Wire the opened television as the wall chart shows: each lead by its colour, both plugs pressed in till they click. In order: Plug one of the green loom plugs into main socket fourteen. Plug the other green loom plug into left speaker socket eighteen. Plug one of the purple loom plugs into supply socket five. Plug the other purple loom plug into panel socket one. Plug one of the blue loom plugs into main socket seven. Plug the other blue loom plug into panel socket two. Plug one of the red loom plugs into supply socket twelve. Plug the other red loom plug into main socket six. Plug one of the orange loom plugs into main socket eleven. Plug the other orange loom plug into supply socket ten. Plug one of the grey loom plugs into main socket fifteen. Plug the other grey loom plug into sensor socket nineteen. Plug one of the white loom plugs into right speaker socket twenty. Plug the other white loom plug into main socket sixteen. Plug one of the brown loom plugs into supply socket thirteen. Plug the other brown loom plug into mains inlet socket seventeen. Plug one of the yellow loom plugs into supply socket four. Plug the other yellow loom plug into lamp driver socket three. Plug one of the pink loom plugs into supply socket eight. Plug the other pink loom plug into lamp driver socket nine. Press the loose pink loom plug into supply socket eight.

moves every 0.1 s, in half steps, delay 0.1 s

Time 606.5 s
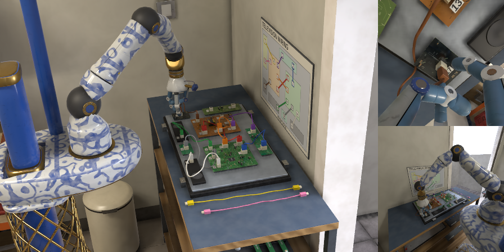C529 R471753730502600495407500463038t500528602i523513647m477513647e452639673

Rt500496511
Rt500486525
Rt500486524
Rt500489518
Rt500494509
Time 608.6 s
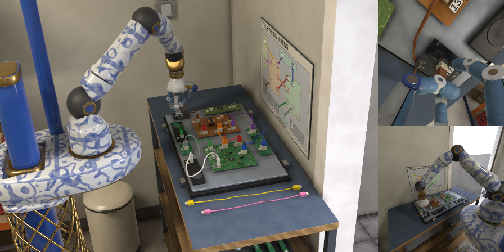C529 R471753730501600497407500464031t500517618i523513646m477513647e452639672

Rt500496509
R500512497t500494510
R500512497496504499500t500492509
R501512499493508499500t500490510
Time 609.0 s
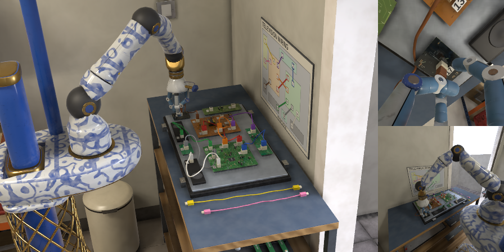C529 R470754730502600496407500462031t500517623i523513646m477513647e452639672

R501514501t500488510
R501514499t500488510
R503518497501496501500t500488507
R504520496503494503500t500489504
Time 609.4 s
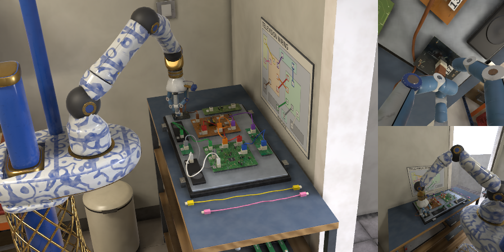C529 R470753731502600495407500464030t500515622i523513646m477513647e452640673

Rt500489504
R504520498499502501500t500491502
Rt500494502
Rt500497504
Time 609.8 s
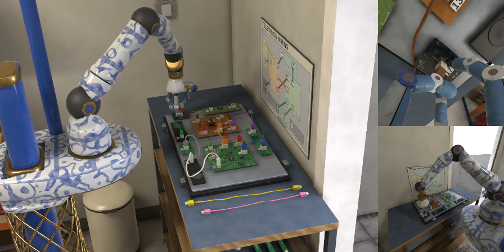C529 R470754731502600496407501463028t500512616i523513646m477513647e452640673

R501512499t500500507
R501510499t500502511
Rt500505509
Rt500505508
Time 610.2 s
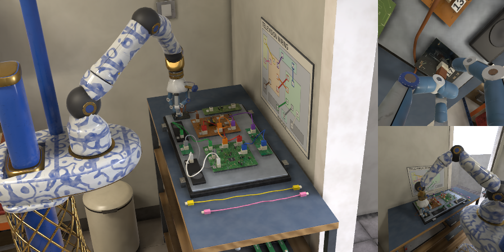C529 R471754731502600496407500463031t500517619i523513646m477513647e452640673

Rt500501510
Rt500494513
R498510496t500485515
Rt500504490
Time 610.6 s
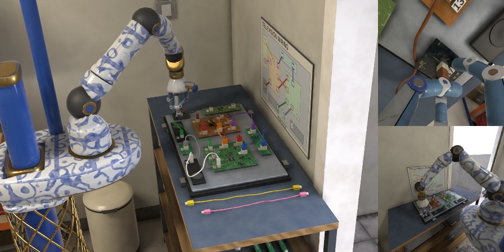C529 R471754731502600496407500463034t500522624i523513646m477513647e453640673

Rt500507485
Rt500510482
hold
hold
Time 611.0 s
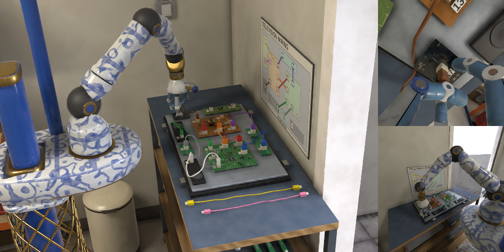C529 R471755730501600496407500463038t500528609i523513646m477513647e453640673

hold
Rm500502500
hold
Rm500503500
Rm500503501
Rm500504502
hold
Rm500503502
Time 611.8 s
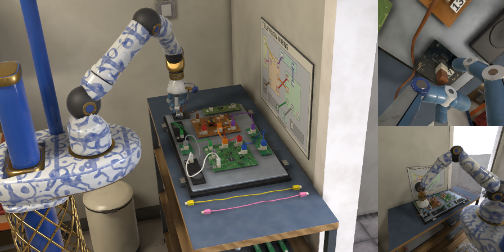C529 R471755730501600496407500463039t500530607i523513646m477513646e453640673

R499502499m499503502
R494498497
R486488495m498503501
R478470494m498501500
